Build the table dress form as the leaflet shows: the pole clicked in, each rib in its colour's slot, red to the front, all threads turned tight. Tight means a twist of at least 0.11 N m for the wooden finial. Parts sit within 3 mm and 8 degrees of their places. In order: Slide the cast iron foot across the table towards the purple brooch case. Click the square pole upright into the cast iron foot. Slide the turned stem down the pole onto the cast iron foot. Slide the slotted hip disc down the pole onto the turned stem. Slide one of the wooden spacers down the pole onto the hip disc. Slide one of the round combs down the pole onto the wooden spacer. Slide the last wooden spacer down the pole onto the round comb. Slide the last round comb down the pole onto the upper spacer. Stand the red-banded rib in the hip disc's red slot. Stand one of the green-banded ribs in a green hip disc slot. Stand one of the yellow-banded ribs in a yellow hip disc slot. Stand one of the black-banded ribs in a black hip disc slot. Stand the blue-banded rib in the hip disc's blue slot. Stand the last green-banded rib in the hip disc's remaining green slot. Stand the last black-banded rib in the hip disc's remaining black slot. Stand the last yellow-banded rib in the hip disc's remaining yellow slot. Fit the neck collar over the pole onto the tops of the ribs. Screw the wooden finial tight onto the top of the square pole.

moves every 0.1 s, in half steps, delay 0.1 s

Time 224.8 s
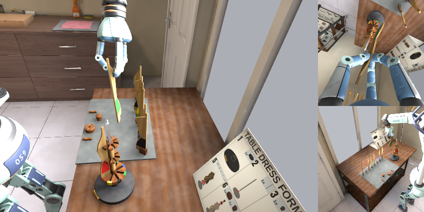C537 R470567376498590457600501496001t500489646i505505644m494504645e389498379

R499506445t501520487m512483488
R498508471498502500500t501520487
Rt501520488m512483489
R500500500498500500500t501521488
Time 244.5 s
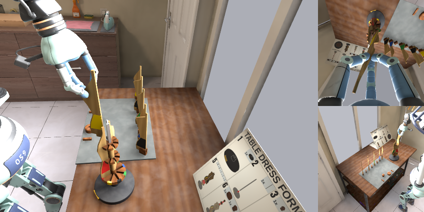C537 R456569355531595496511501599000t500489646i505504645m494503646e353489372

R493504496495488497500t501520488
R495502497493488496500t501520489m516483486
Rt501520489
Rt501520488
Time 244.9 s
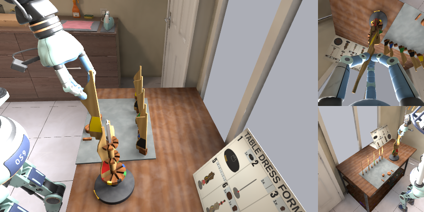C537 R455570354533594494503505600000t500489646i505504644m494503646e351489372

R500500500500498500500t502520488
Rt502520488
Rt502520488m515483486
Rt502520488
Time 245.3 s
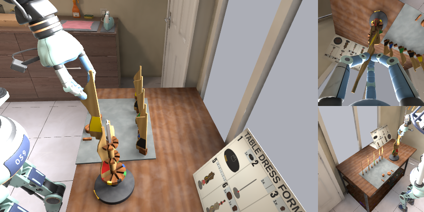C537 R455570354533594495502505600000t500489646i505504644m494503646e351489372

R500504500t502520488
R500508498t502520488
R500514498t502520488
R500520500t502520488
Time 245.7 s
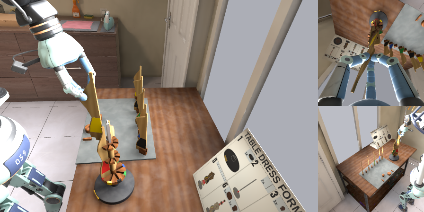C537 R455571354534594495502505600000t500489646i504504644m494503646e352489372

R498514502t502520488
Rt502520488
R500500500t502520488
Rt502520488
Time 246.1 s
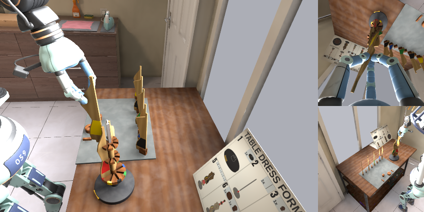C537 R455573354533594495502505600000t500489646i504504644m494503646e352489372

Rt502520488
Rt502520487
R500514500t502520487
R500538502t502520487
R500556502498498500500t502520488
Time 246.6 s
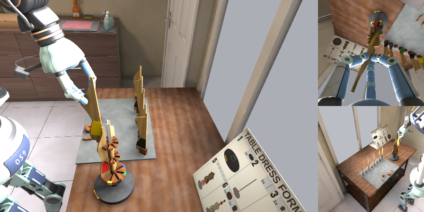C537 R455576354533594495502505600000t500489646i504504644m494503646e353489372

R500560502t502520488
R498546502498498500500t502520488
R498522502t502520488
Rt502520488
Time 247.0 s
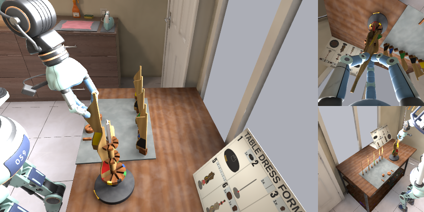C537 R455587354534594494501506600000t500489646i504504644m494503646e357490371

Rt502521488
Rt502521488
R502500500t502521488
R502504498t502521488m515484487
R502510498t502521488
